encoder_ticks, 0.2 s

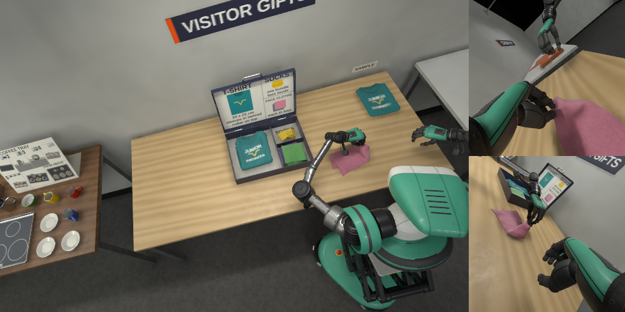R joints 72 110 -58 128 128 -39 -38, 434 -299 946, 19 18 -96, 69 67 26, 29, tips 15 25 124, 20 69 125, 4 69 125, -13 69 122, -28 71 109. L joints 79 31 -66 87 111 -54 -50, 543 -55 883, 2 -40 -92, -2 92 -40, 0, tips 21 -38 125, 27 -54 126, 5 -52 126, -13 -47 121, -28 -49 109. Torso joints 166. Base. Camera -97 583 2270, 48 4 -87, -21 -96 -16
2871,3295,1383,3506,3507,1599,1612,29,15,25,124,20,69,125,4,69,125,-13,69,122,-28,71,109,2947,2400,1300,3036,3307,1435,1481,0,21,-38,125,27,-54,126,5,-52,126,-13,-47,121,-28,-49,109,166,0,0,2048

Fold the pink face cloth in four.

2871,3295,1383,3506,3507,1599,1612,28,15,25,124,21,70,126,4,68,125,-13,69,121,-28,71,109,2923,2400,1308,3025,3315,1439,1451,0,20,-70,109,19,-36,118,5,-44,121,-13,-47,121,-28,-48,109,166,0,0,2048
